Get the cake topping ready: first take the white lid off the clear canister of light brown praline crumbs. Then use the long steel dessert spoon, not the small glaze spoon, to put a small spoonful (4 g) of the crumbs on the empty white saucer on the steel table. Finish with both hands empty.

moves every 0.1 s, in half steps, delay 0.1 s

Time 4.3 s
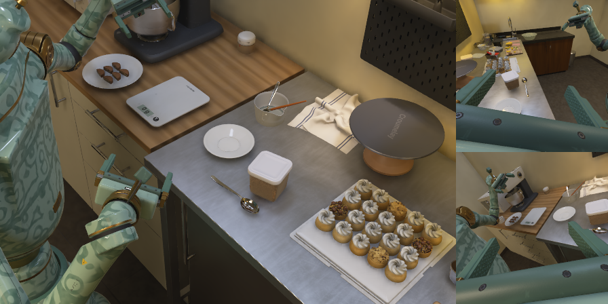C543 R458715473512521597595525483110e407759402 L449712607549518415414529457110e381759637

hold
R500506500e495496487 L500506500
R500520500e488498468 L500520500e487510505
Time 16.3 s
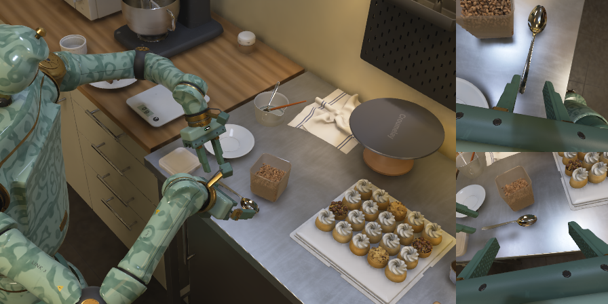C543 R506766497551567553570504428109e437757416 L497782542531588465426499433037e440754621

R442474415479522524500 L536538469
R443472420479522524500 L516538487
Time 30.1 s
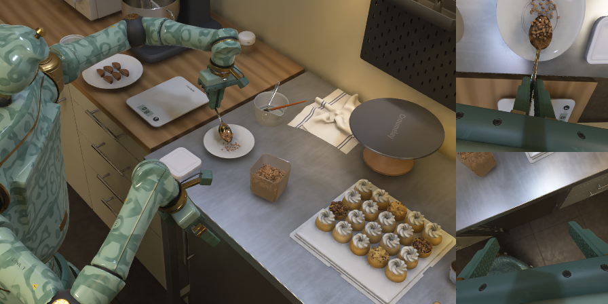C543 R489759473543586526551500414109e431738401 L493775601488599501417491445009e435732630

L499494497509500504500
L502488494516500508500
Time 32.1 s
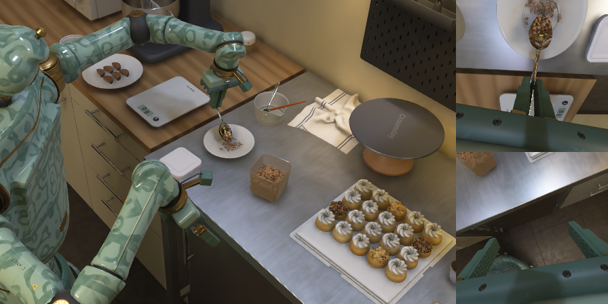C543 R489759473543586526551500414109e431738401 L494774600485599507417491445009e438728628

L493516510465500481500
L495512504467498480500
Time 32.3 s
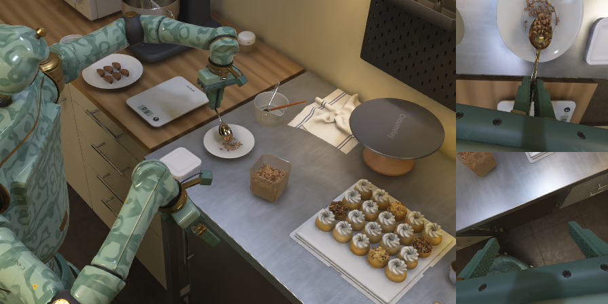C543 R489758473543586526551500414109e431738401 L493777602493599492416490446009e430734635

L501506496473498482500
L515492474484498484500
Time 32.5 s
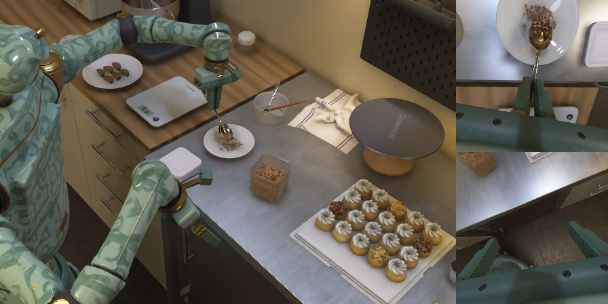C543 R489759473543586526551500414109e431738401 L493778602499599483416490447009e427735637

L528478451493498488500
L538468434500498490500
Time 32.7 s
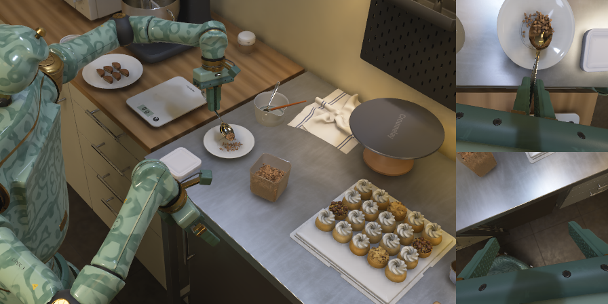C543 R489758473543586526551500414109e431738401 L494777600505597477416492447009e425736638

L541464429504498491500
L541462429505498489500
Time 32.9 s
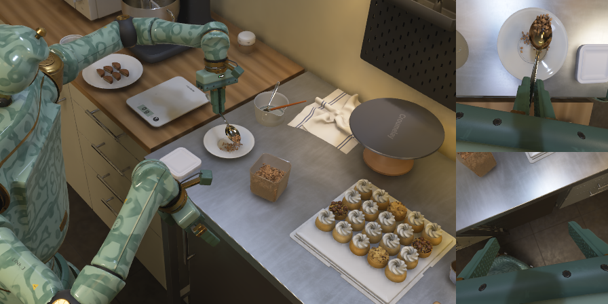C543 R489759473543586526551500414109e431738401 L498774593508597477416494446009e429736635

L541464429505498489500
L543464430505498489500
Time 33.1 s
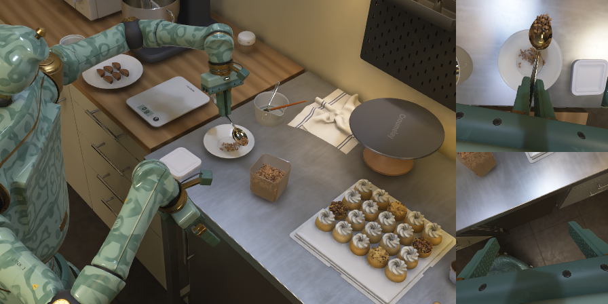C543 R489759473543586525551500414109e431738401 L504769584513597479416499445009e437735629

L543468430507498490500
L541478429505498489500
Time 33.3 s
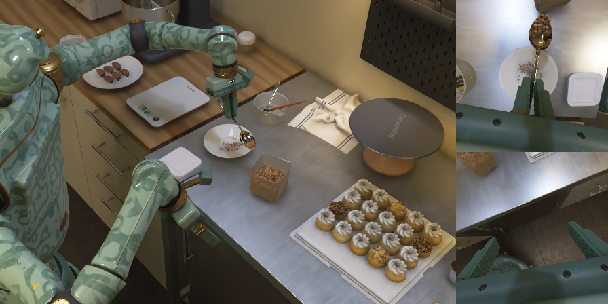C543 R489759473543586525551500414109e431738401 L507767579515597481417502445009e440734626

L539488428507498490500
L534494439513498492500
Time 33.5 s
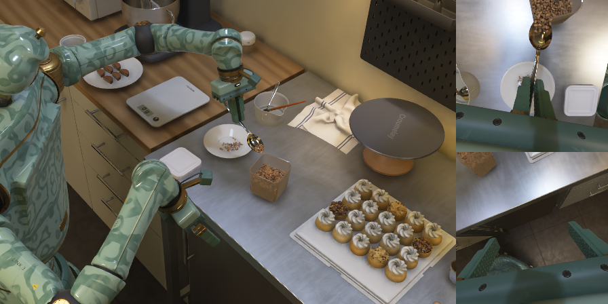C543 R489759473543586525551500414109e431738401 L512764571519597483417506444009e445732620

L525496452520500492500
L513492470528500495500
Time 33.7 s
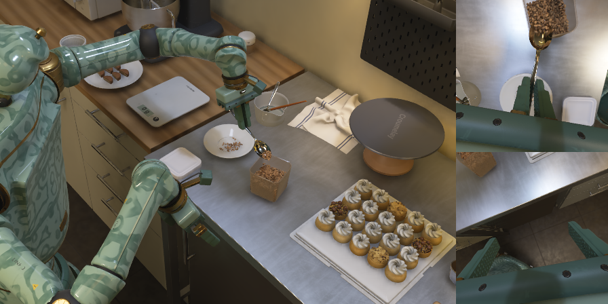C543 R489759473543586525551500414109e431738401 L516764563522597489418512444009e451730611

L503488485536500497500
L498482492537500499500
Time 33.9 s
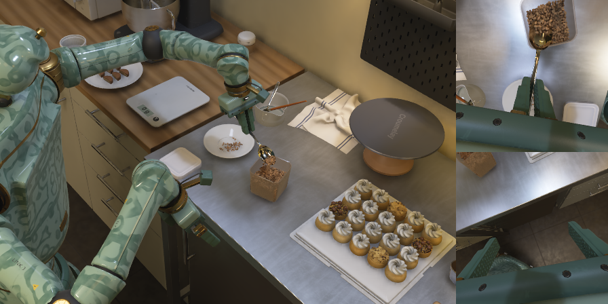C543 R489759473543586525551500414109e431738401 L517763561523597497418517445009e452728609

L498482492539500500500
L499482487539500500500e513446441
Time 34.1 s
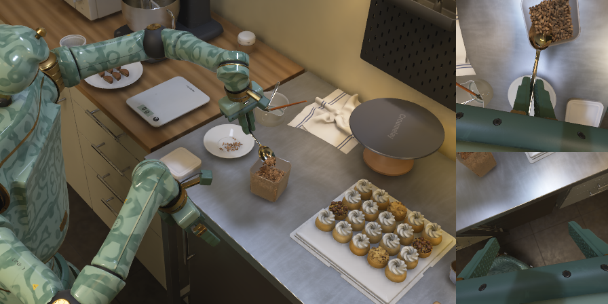C543 R489759473543586525551500414109e431738401 L517762560523597510418525448009e454723604

L498484484536500500500e512446436
L498482482534500499500
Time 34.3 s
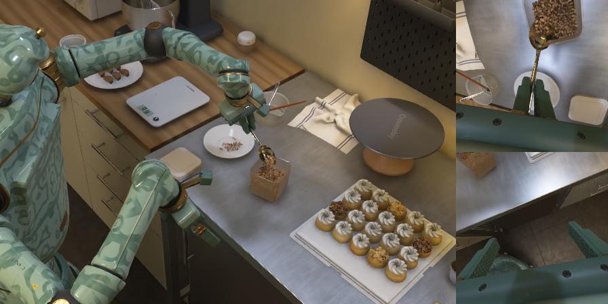C543 R489759473543586525551500414109e431738401 L518760558523594527418533453009e456715594

L500482483534502499500
L501482481534502499500e503458425
